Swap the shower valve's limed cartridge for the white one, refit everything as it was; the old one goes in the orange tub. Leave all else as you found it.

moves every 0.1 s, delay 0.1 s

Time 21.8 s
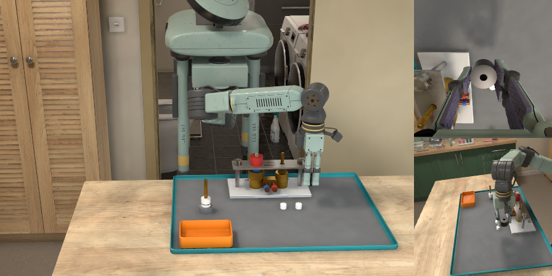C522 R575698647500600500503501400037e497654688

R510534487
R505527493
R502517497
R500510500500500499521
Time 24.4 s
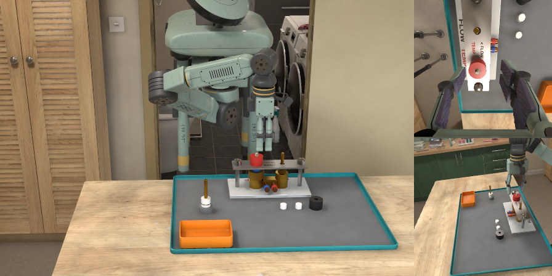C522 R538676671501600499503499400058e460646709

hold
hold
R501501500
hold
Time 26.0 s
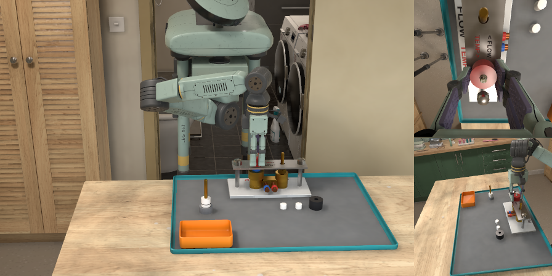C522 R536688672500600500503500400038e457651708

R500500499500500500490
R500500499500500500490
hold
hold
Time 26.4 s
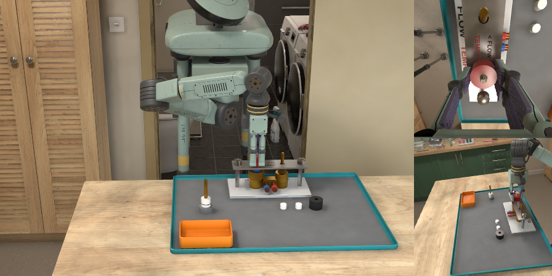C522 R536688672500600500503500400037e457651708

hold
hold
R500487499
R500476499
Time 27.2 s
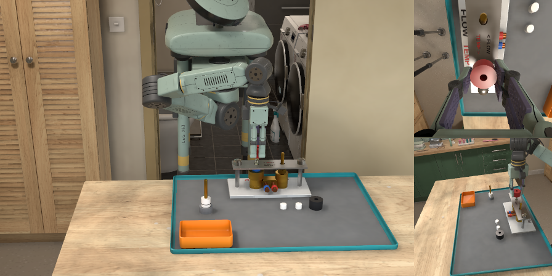C522 R536679672500600500503500400037e459647709

hold
R501499500
R500506499
R500505500
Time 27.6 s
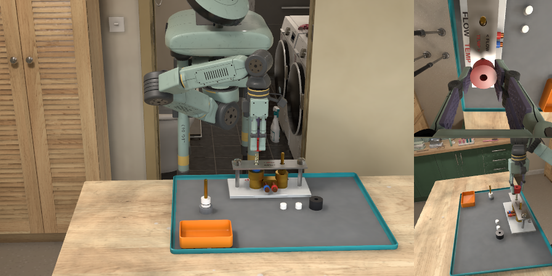C522 R536676672500600500503500400037e460645709

hold
hold
hold
R502497488
R505497474
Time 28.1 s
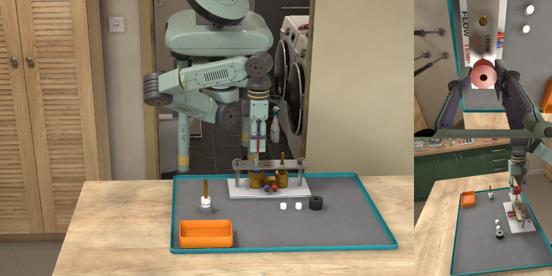C522 R536676670500600500503500400037e460646708

R508510464
R509525460
R508534462
R507539464
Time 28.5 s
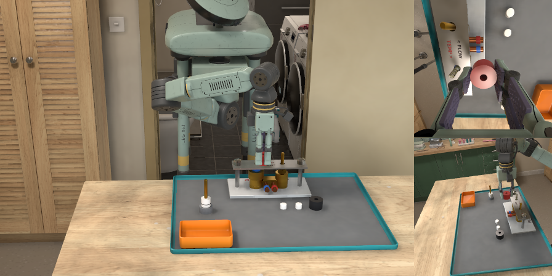C522 R540683656500600501503501400037e466648703

R506543470
R505546476
R503542485
R502535492
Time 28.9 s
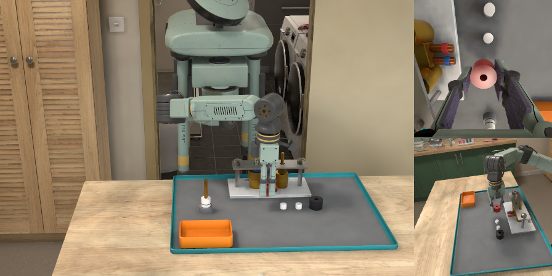C522 R542702643500600501503501400037e470658696

R501524497
R500513499499500500521
R499506500
hold
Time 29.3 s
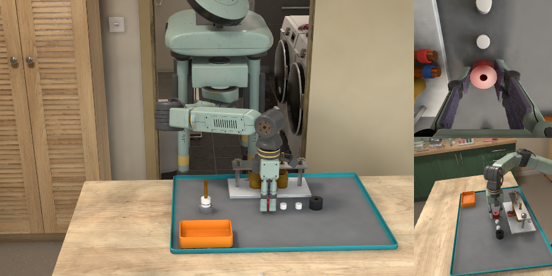C522 R542711642500600500503500400039e469663694

hold
hold
hold
hold
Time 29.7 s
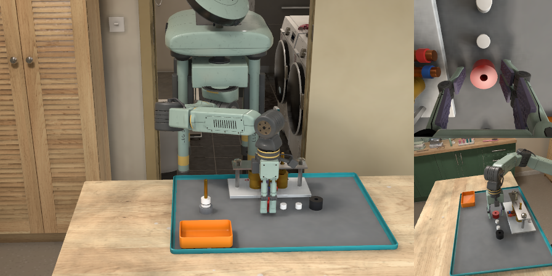C522 R542711642500600499503499400058e469663694

hold
R500485500
R501469501500502500482
R505458505500511500500
R508456509501522500500
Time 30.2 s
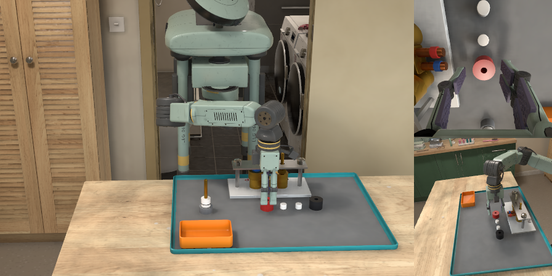C522 R542702643500600499499499400058e470660695

R513462513501535500500
R517470517500544500500
R518477519500549500500e510481506
R517483520500549500500e508490502
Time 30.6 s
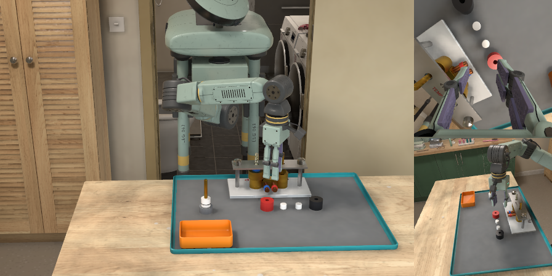C522 R549686649500600500446500416042e475648698

R517486519500549500500e508495499
R518489519501548500500e509498497
R518491519501550499500e509495499
R518492519500550500500e509497498
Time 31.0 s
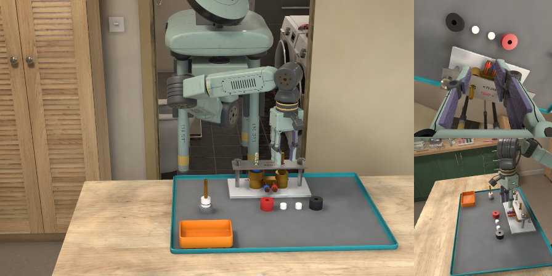C522 R557680658500600500403500475040e479645698

R518493520500549500500e510497498
R518496519500549500500e509498498
R517498519501549500500e510503495
R516502518501547499500e508501497
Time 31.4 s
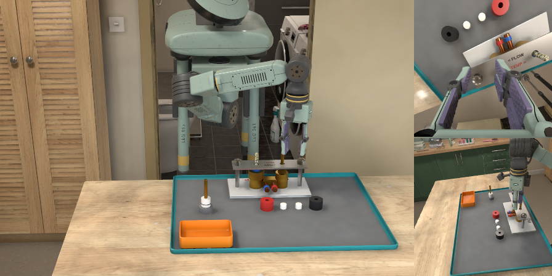C522 R565678666500600499413500549040e483643697

R515509516500543500500e507505495
R512512513500535500500e505504496
R507509508500520500500
R502503502500506500500
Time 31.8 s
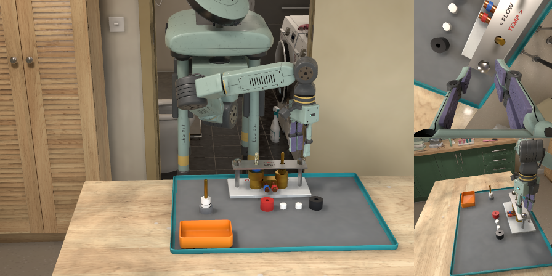C522 R571682673500600500454500589040e486644695

hold
hold
R500510500501498500500
R500518501501498500491
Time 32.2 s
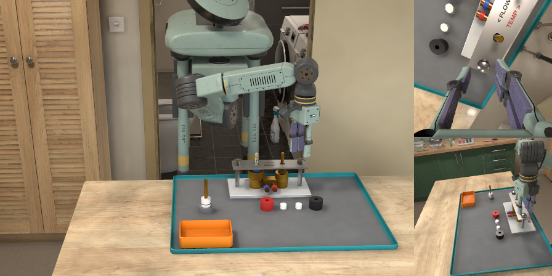C522 R571683673500600500455500589040e486645695

R500518500500499499500
R500512500
R499506500
hold
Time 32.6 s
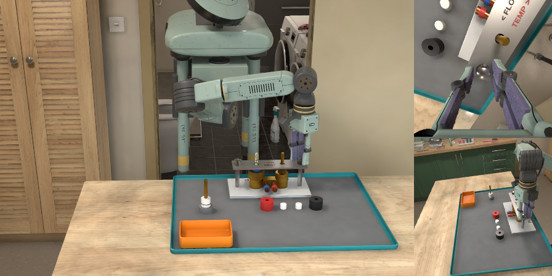C522 R571689673501600500454500589031e485647694

hold
R500500500500500500469
hold
hold
hold
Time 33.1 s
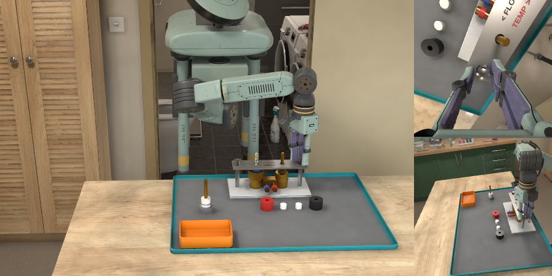C522 R571689673501600500454500589026e485647694

hold
hold
hold
hold
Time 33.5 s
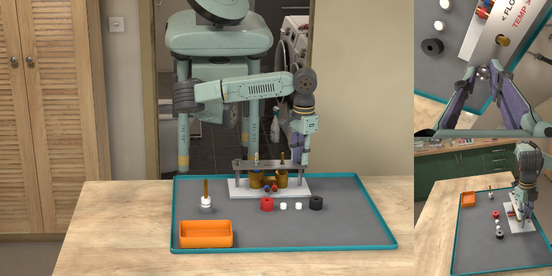C522 R571689673501600500454500589022e485647694

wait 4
R500499501
hold
hold
R501499501500478500500
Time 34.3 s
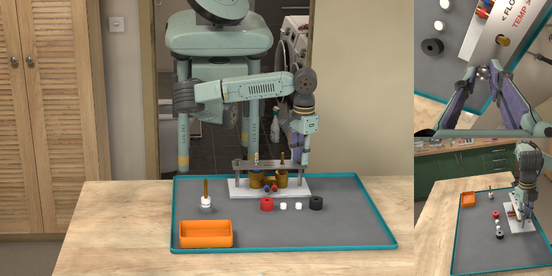C522 R571689673501600500454500589022e485647694

R501499501500455500500
R501499501500447500500e505520489
R501499501500448500500
R501499501500446500500
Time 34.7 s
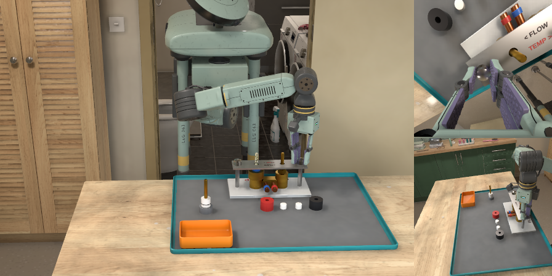C522 R571689673500600500411500545022e486653691

R500499501500446500500e501505498
R500499501500447500500e500500500
R500499501500447500500e499497501
R500499501500447500500
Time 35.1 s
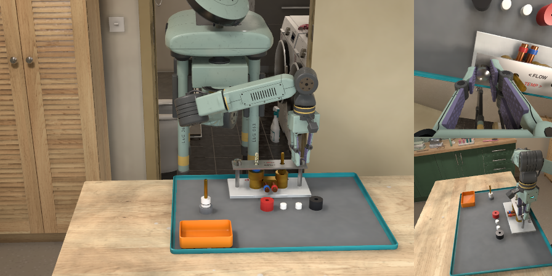C522 R571689673500600500405500468022e487656689

R500499501500446500500e499501500
R500499501500448500500e499500501
R500499501500447500500e498496502
R500499501500448500500
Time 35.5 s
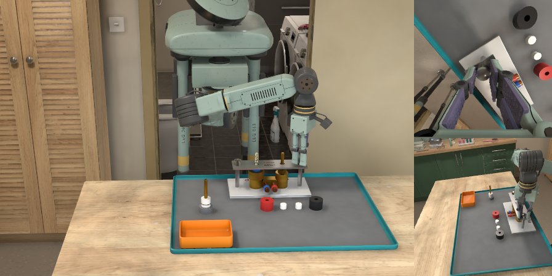C522 R571689673500600500458500409022e487657689

R500499501500448500500e499501500
R500499501500448500500e499499501
R500499501500448500500e499498501
R500499500500448500500e499500500
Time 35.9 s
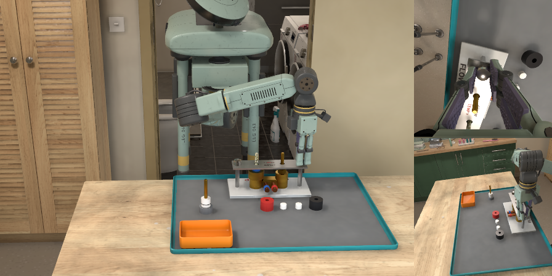C522 R571689673500600500535500406022e487656689

R500499500500447500500e500503499
R500500500500448500500e499499501
R500500500500448500500e499501500
R500500500500448500500e498499501
